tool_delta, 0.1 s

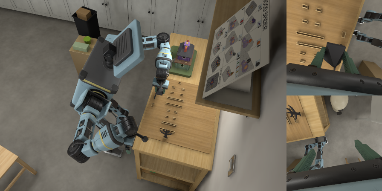R -74 1249 530, 1 100 1, -25 1 -97, 110. L 111 1459 1020, -1 100 -1, -96 0 29, 47. Base. Camera 1634, -1 83 56, 100 1 0

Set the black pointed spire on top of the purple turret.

R500500500 L450488483500500500490 B500500500
